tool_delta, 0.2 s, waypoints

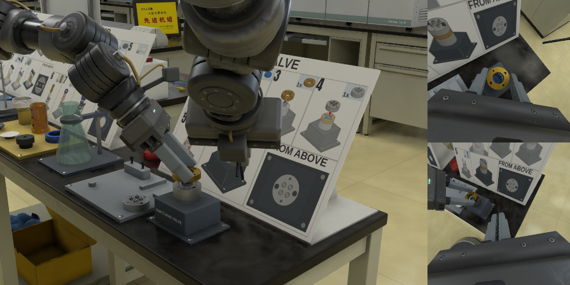R 37 245 676, 11 71 70, 99 0 -15, 3. L -44 318 818, 65 76 -3, -5 0 -100, 47. Base. Camera 423, 0 32 95, 100 0 0

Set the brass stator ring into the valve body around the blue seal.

R500500500500500500497 L493500508500500500483 B500500500
